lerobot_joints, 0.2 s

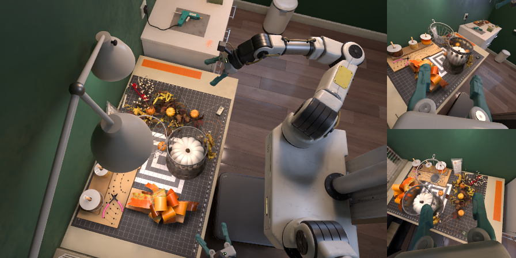R joints 123 89 101 136 100 -46 -10, 396 -345 440, 75 20 -64, 35 -93 11, 72. L joints 98 44 52 143 48 44 26, 330 189 362, 48 -80 -37, -86 -50 -3, 72. Torso joints 702. Camera 432 211 1217, 0 -39 -92, -99 -13 6
{"right_j1.pos": 122.8, "right_j2.pos": 89.2, "right_j3.pos": 100.8, "right_j4.pos": 135.8, "right_j5.pos": 100.1, "right_j6.pos": -46.4, "right_j7.pos": -10.4, "right_grip.pos": 100, "left_j1.pos": 97.6, "left_j2.pos": 43.5, "left_j3.pos": 52.0, "left_j4.pos": 142.9, "left_j5.pos": 48.0, "left_j6.pos": 44.0, "left_j7.pos": 25.9, "left_grip.pos": 100, "t1.pos": 701.9}

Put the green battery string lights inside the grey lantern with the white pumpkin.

{"right_j1.pos": 121.7, "right_j2.pos": 93.4, "right_j3.pos": 93.5, "right_j4.pos": 128.7, "right_j5.pos": 103.1, "right_j6.pos": -50.8, "right_j7.pos": -28.7, "right_grip.pos": 100, "left_j1.pos": 97.5, "left_j2.pos": 43.6, "left_j3.pos": 52.0, "left_j4.pos": 142.8, "left_j5.pos": 48.0, "left_j6.pos": 44.0, "left_j7.pos": 25.9, "left_grip.pos": 100, "t1.pos": 701.8}
